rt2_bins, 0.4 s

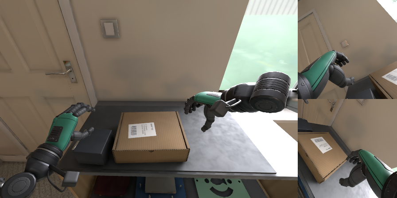R 492 -132 1001, 14 9 -99, 86 48 17, 66, tips 15 6 124, 21 88 125, 4 87 125, -13 88 122, -27 88 109. L 470 230 999, 84 -18 -51, -52 -3 -85, 52, tips 14 -13 124, 21 -80 125, 4 -81 125, -12 -81 122, -28 -82 110. Base. Camera 155 6 1301, 83 6 -55, 6 -100 -1

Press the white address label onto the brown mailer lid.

1 128 128 128 128 128 128 81 128 128 128 128 128 128 128 128 128 128 128 128 128 128 128 128 128 128 128 128 128 115 128 128 128 128 128 128 128 128 128 128 128 128 128 128 128 128 128 128
